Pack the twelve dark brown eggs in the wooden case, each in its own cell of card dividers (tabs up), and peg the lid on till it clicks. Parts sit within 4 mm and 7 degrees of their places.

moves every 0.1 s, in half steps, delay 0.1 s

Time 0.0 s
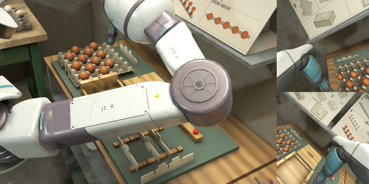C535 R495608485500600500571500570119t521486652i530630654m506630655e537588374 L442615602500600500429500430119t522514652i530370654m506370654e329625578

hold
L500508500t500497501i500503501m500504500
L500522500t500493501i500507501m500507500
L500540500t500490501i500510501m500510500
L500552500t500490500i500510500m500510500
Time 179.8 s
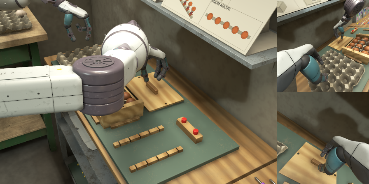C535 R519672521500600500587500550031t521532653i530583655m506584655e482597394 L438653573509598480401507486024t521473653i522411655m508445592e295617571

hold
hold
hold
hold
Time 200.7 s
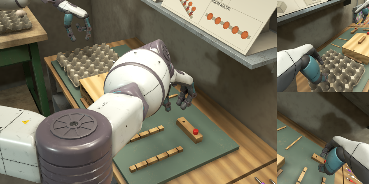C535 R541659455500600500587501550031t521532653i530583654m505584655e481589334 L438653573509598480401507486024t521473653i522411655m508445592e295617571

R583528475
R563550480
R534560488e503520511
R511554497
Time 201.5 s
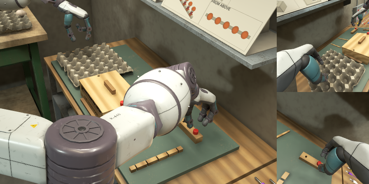C535 R555672451500600500587500550031t521532653i530583654m505584655e481595337 L438654573509598480401507486024t521473653i522411655m508445592e295617571

hold
R500502500
hold
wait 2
R501518498t500503500i500498500m500496500
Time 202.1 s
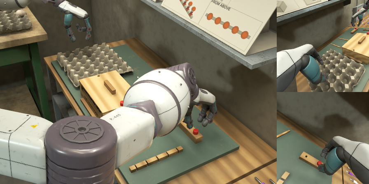C535 R555672451500600500587500550031t521532653i530583654m505584655e481595337 L438654573509598480401507486024t521473653i522411655m508445592e295617571

R502536499500498500500t500505500i500496500m500495500
R502544499m500495500
R502536499t500504500i500496500m500495500
R501520498t500504500i500496500m500495500
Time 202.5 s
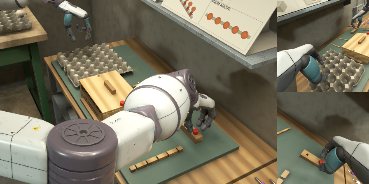C535 R556679451500600500586500550022t521537653i530580654m505579655e482598337 L438654573509598480401507486024t521473653i522411655m508445592e295617571

Rt500504500i500496500m500494500
Rt500504500i500496500m500495500
Rt500504500i500496500m500494500
Rt500504500i500496500m500494500
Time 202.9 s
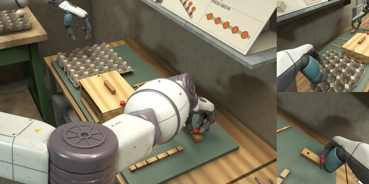C535 R556681451500600500586500550012t521541653i530575654m505572655e481599337 L438654573509598480401507486024t521473653i522411655m508445592e295617571

Rt500501500i500499500m500499500
Rt501505498i500498499m501499499
Rt501509497i500496498m501499498
Rt501511497i500494498m500497498
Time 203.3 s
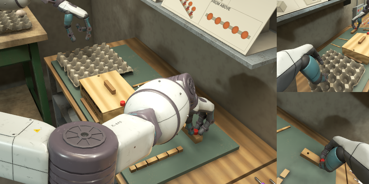C535 R556681451500600500586500550010t521542653i530574655m506570655e481599337 L438654573509598480401507486024t521473653i522411655m508445592e295617571

hold
Ri499493498m500496498
hold
R500496500
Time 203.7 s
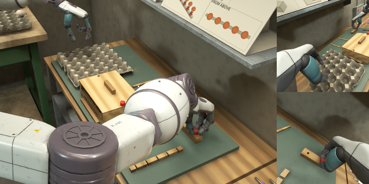C535 R556681451500600500586500550008t521544653i530574654m505570654e481599337 L438654573509598480401507486024t521473653i522411655m508445592e295617571

R500468500e502480501
R500436500e501468496
R499406502e499464489
R493398502e500462494
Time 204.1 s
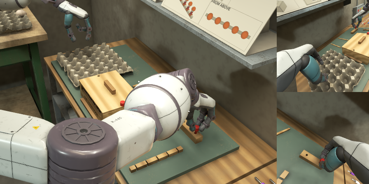C535 R556672451500600500586500550008t521543653i530574654m506570654e481594336 L438654573509598480401507486024t521473653i522411655m508445592e295617571

R476404519e500462500
R455422536e502466509
R430462552e505482520
R416486565e506492524
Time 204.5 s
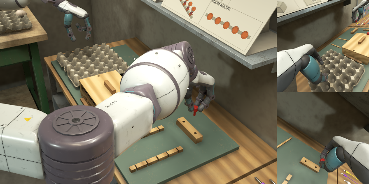C535 R549654456500600500586499550008t521543653i530574654m506570654e481587336 L438654573509598480401507486024t521473653i522411655m508445592e295617571

R411500569e508494533
R409504569e509496542
R411500569e509494544
R409502569e509496550
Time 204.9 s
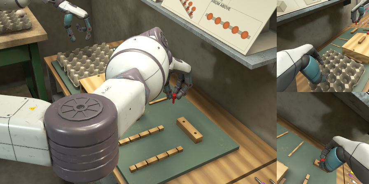C535 R530653470500600500586500550008t521543653i530574654m506570654e483586345 L438654573509598480401507486024t521473653i522411655m508445592e295617571

R409498569e508494554
R409500569e508496556
R410500567e507500566
R412502567e506500570
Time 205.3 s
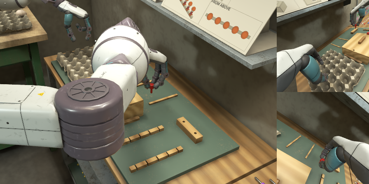C535 R511653484500600500586500550008t521543653i530574654m506570654e485586357 L438654573509598480401507486024t521473653i522411655m508445592e295617571

R411498569e504494571
R409500569500500500500e501492575
R409500569e498494578
R410502567e496502586
